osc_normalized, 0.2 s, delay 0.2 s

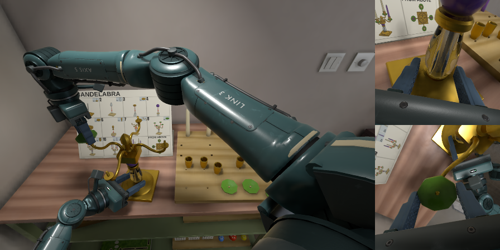R 580 -20 244, -3 -3 -100, -98 -22 4, 58. L 502 -107 44, 28 -90 -33, -96 -29 0, 54. Base. Head -35 37. Camera 99 -50 567, 65 -46 -61, -58 -81 0

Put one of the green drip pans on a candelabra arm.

[0.001, -0.001, -0.016, 0.000, 0.000, 0.000, 0.12, 0.000, 0.000, 0.000, 0.000, 0.000, 0.000, 0.02, 0.000, 0.000, 0.000, 0.000, 0.000]
